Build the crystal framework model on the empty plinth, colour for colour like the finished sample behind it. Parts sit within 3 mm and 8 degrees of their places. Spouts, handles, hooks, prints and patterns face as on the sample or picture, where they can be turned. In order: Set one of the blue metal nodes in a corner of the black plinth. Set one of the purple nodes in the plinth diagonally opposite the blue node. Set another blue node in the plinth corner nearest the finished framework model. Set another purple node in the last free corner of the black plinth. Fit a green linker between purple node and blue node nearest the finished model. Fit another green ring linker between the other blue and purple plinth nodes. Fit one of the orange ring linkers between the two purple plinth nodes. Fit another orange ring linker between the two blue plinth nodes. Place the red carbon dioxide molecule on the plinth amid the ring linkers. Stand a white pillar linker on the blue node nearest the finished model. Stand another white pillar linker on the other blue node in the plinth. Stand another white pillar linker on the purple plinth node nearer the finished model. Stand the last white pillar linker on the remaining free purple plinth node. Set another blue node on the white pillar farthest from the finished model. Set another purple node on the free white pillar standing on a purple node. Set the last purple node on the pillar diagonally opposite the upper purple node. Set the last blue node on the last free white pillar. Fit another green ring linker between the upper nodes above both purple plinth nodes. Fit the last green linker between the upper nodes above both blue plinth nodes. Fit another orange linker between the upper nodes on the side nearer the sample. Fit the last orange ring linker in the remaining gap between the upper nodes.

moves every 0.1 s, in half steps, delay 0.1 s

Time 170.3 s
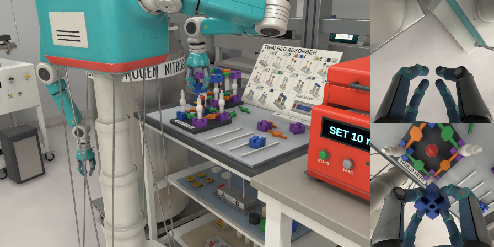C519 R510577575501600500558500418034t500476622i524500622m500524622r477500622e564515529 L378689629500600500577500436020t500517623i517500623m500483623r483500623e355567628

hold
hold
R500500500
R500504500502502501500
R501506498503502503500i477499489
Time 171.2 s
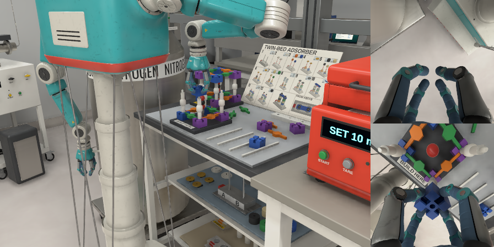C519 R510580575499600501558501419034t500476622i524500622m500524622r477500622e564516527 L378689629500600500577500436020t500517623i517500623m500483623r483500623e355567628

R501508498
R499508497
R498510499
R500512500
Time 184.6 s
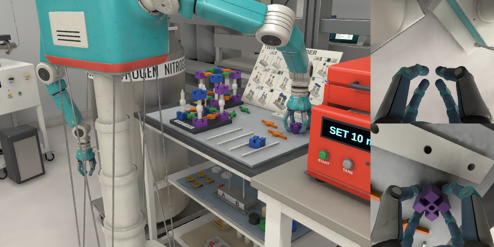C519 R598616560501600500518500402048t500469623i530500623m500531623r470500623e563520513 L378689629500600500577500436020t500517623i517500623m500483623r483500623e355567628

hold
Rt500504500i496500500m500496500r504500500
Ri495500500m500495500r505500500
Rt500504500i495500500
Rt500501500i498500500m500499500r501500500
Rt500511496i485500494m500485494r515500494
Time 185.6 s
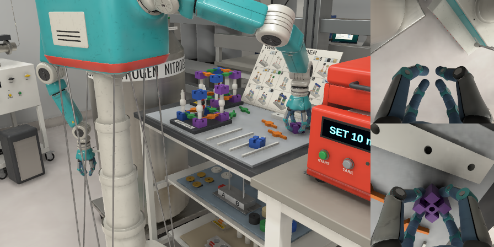C519 R598615560501600500518500402033t500476622i523500622m500523622r477500622e563519512 L378689629500600500577500436020t500517623i517500623m500483623r483500623e355567628

R493430502500496500500t500522488i468500480m500469481r532500480
R486410503499494502500t500521489i469500482m500470483r531500482
R476400508502494501500i470500483m500471484r530500483
R463402513502494501500t500520490i471500483m500472484r529500483
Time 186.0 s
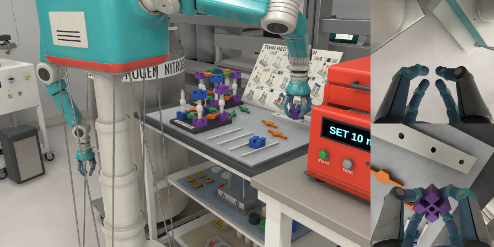C519 R596600560501600500521500402033t500476622i523500622m500523622r476500622e565510507 L378689629500600500577500436020t500517623i517500623m500483623r483500623e355567628

R448408518500492500500
R433420523499490502500
R421434527499490502500
R413448531500490500500
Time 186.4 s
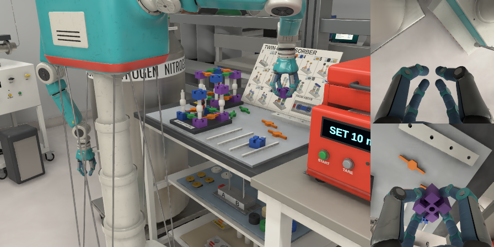C519 R584581565500600500527500404034t500476622i523500622m500523622r476500622e565499501 L378689629500600500577500436020t500517623i517500623m500483623r483500623e355567628

R406462532500490500500i472500484m500473485r528500484
R403472535500488500500e506492524
R398482536499488502500
R398484536499488502500
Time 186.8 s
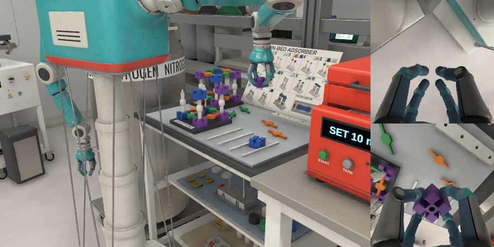C519 R561574573501600500536500407034t500476622i523500622m500523622r476500622e566495505 L378689629500600500577500436020t500517623i517500623m500483623r483500623e355567628

R398486536500488500500
R401484535500488500500
R401484535499488502500
R400486537499490502500
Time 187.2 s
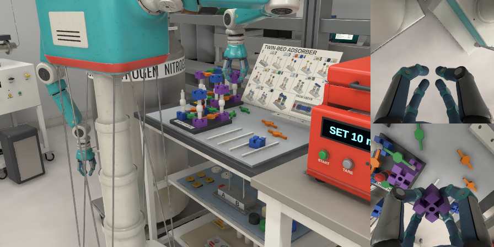C519 R539571581500600500545500410034t500476622i523500622m500523622r476500622e568500517 L378689629500600500577500436020t500517623i517500623m500483623r483500623e355567628

R398486536500490500500
R398484536500490500500
R398484536502490501500
R399486534500490500500
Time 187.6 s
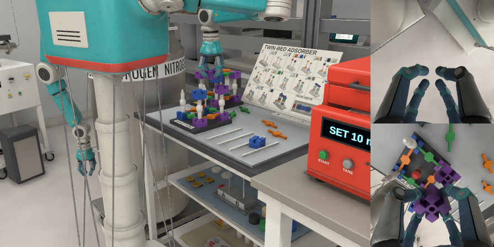C519 R517568589501600501551500414034t500476622i523500622m500523622r476500622e565506536 L378689629500600500577500436020t500517623i517500623m500483623r483500623e355567628

R401492535500490500500e467520601
R408502533500492500500
R425524527500494500500
R446546518
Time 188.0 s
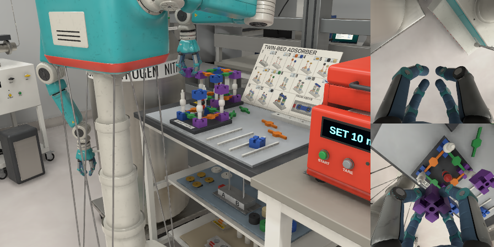C519 R499568595501600501556500417034t500476622i523500622m500523622r476500622e559510552 L378689629500600500577500436020t500517623i517500623m500483623r483500623e355567628

R471550508502496501500
R489542502
R498522499
R500506500
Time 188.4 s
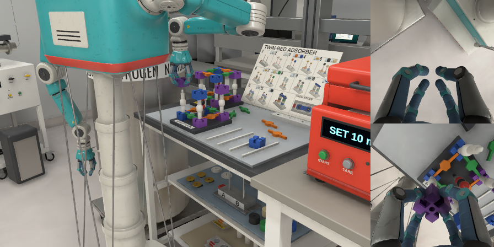C519 R494578597501600501558500418034t500476622i523500622m500523622r476500622e554518558 L378689629500600500577500436020t500517623i517500623m500483623r483500623e355567628

hold
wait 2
R501502498
R501506498499500502500
R501508498
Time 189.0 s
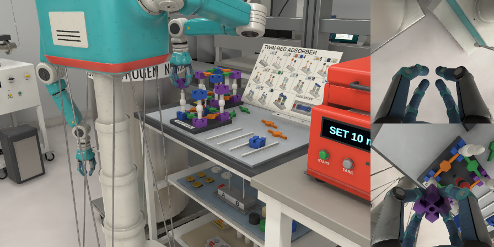C519 R494579597501600501558501418034t500476622i523500622m500523622r476500622e554519557 L378689629500600500577500436020t500517623i517500623m500483623r483500623e355567628

R501508498
R500508500
R498508499
R498508499
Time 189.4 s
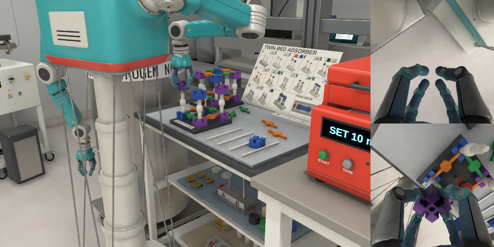C519 R494581597500600501558501418034t500476622i523500622m500523622r476500622e554520557 L378689629500600500577500436020t500517623i517500623m500483623r483500623e355567628

R501508498
R501508498
R501512498
R501512498
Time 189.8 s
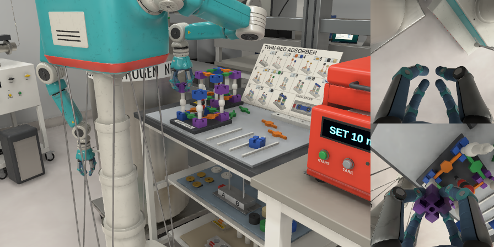C519 R494583597500600501558501418034t500476622i523500622m500523622r476500622e554521556 L378689629500600500577500436020t500517623i517500623m500483623r483500623e355567628

R501512498
hold
R501506498
hold
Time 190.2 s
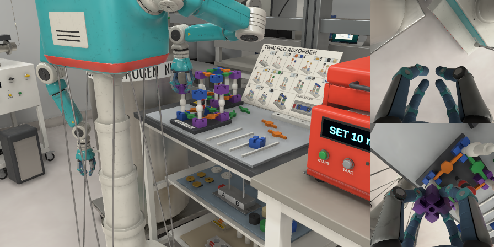C519 R494585597500600501558501418036t500475622i525500623m500524622r475500622e553522556 L378689629500600500577500436020t500517623i517500623m500483623r483500623e355567628

hold
R501504498t500511495i483500493m500484493r517500493
R501502498t500501500i498500500m500498500r502500500
R501500498t500499500i501500500m500501500r499500500
R501494498t500498500i502500500m500502500r498500500
R499478497t500497500i503500500m500503500r498500500
R499456497
R500430500500498500500
R501412498i502500500m500502500r498500500
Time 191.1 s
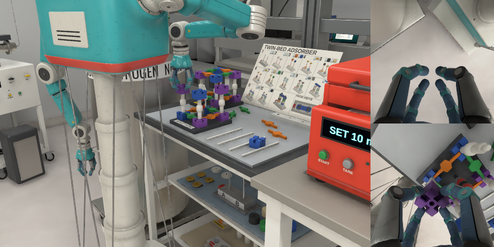C519 R494580597500600501558501418041t500472622i527500623m500527622r473500623e554519556 L378689629500600500577500436020t500517623i517500623m500483623r483500623e355567628

R504416495500498500500t500499500i502500500m500502500r497500500
R510434491500496500500t500498500i502500500m500502500
R529468479500496500500t500498501m500502501
R548502465500496500500
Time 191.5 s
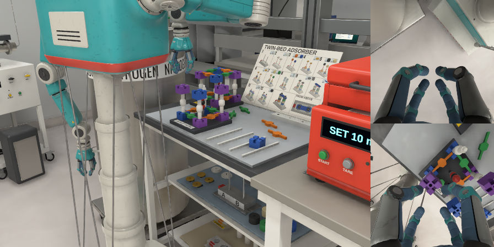C519 R495564596500600501559501420045t500471622i529500623m500529622r471500623e557510557 L378689629500600500577500436020t500517623i517500623m500483623r483500623e355567628

R566526452500494500500
R577536444500492500500i501500500
R581538441500492500500r499500501
R579538438500492500500e521480390
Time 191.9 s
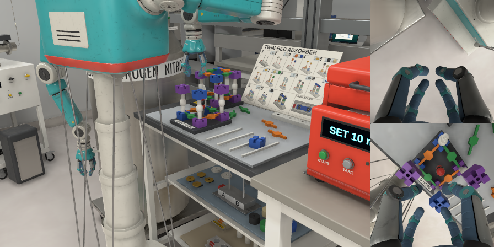C519 R511569585499600501564501423048t500469623i530500623m500531623r470500623e565508533 L378689629500600500577500436020t500517623i517500623m500483623r483500623e355567628

R578540436498492499500
R575540433499490497500
R570540429501490498500
R567538427500492500500
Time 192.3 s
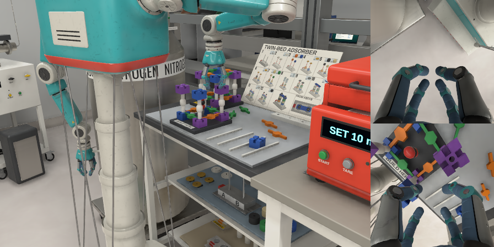C519 R528578571500600501569500427048t500469623i531500623m500531623r469500624e567503511 L378689629500600500577500436020t500517623i517500623m500483623r483500623e355567628

R564538424500492500500
R561538419500492500500
R558538415501492498500
R555538414499492497500
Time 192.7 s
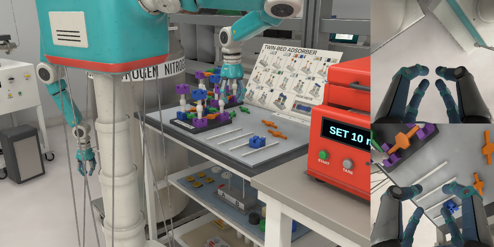C519 R540586556500600501572501431048t500469623i531500623m500531623r469500624e564498497 L378689629500600500577500436020t500517623i517500623m500483623r483500623e355567628

R552538415498492499500
R551538417500494500500
R543542427500494500500
R535546443
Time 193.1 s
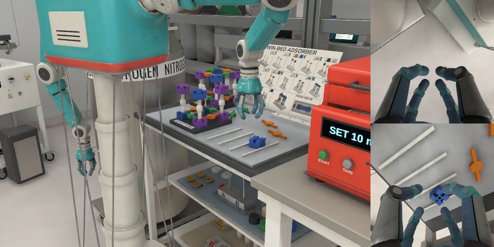C519 R551594538500600500576500435048t500469623i531500623m500530623r469500624e559492484 L378689629500600500577500436020t500517623i517500623m500483623r483500623e355567628

R519546467500498500500e503516503
R506540490
R500522500
hold
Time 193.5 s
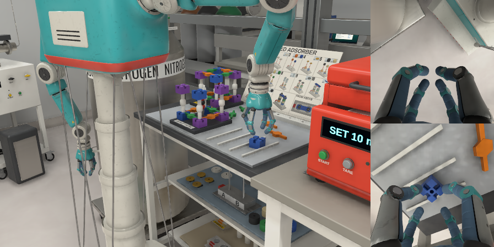C519 R556605530500600501578500437048t500469623i531500623m500531623r469500624e559495484 L378689629500600500577500436020t500517623i517500623m500483623r483500623e355567628

hold
hold
R500512500
R498526499
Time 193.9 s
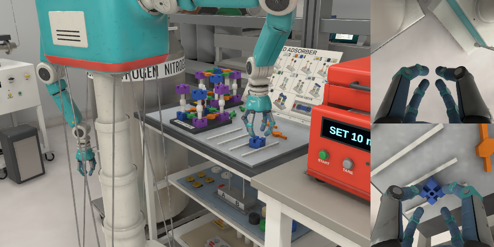C519 R556605530500600501577500437048t500469623i531500623m500531623r469500624e559495484 L378689629500600500577500436020t500517623i517500623m500483623r483500623e355567628

R499532497
R498530499
R498522499
R500516500
